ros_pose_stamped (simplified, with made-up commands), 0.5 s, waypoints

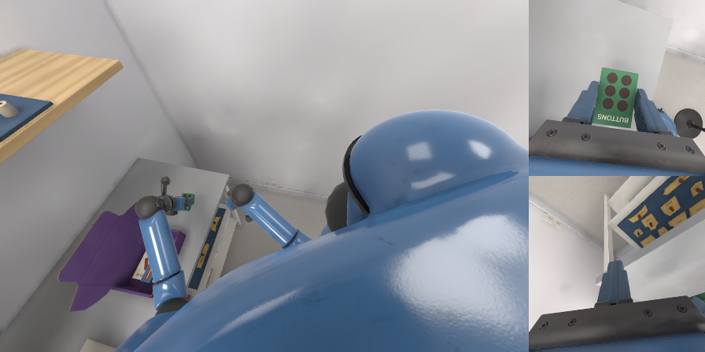R 443 -115 935, 41 7 -91, -17 99 0, 0. L 558 66 960, 39 -32 -86, -64 -77 0, 54. Base. Head -34 57. Camera 88 -39 1675, 45 -30 -84, -56 -83 0
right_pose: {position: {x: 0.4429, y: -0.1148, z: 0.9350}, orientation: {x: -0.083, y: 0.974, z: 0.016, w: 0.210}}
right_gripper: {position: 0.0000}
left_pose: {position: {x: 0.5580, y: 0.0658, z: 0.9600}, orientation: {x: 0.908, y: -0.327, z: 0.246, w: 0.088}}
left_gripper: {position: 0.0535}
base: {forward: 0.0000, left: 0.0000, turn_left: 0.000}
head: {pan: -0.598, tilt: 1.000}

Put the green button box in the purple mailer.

right_pose: {position: {x: 0.4426, y: -0.1146, z: 0.9352}, orientation: {x: -0.083, y: 0.974, z: 0.016, w: 0.210}}
right_gripper: {position: 0.0013}
left_pose: {position: {x: 0.4644, y: 0.2475, z: 0.9570}, orientation: {x: 0.895, y: -0.363, z: 0.240, w: 0.099}}
left_gripper: {position: 0.0489}
base: {forward: -0.0001, left: 0.0000, turn_left: 0.000}
